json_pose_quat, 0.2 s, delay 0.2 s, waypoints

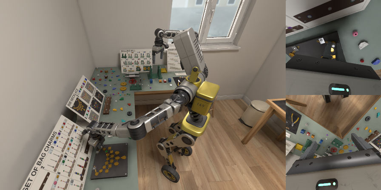R 390 -100 414, 0 0 -100, 0 100 0, 110. L 381 605 42, 0 0 -100, 20 -98 0, 14. Base. Camera -146 809 877, 47 -62 -63, -80 -60 -1
{"right": {"position": [0.390, -0.100, 0.414], "rotation": [0.000, 0.001, 1.000, 0.001], "gripper": 0.110}, "left": {"position": [0.381, 0.605, 0.042], "rotation": [0.001, -0.995, -0.102, 0.000], "gripper": 0.014}, "base": [0.000, 0.000, 0.000]}

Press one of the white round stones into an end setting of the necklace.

{"right": {"position": [0.390, -0.099, 0.415]}, "left": {"position": [0.382, 0.606, 0.024], "rotation": [0.001, -0.995, -0.098, 0.000], "gripper": 0.000}}
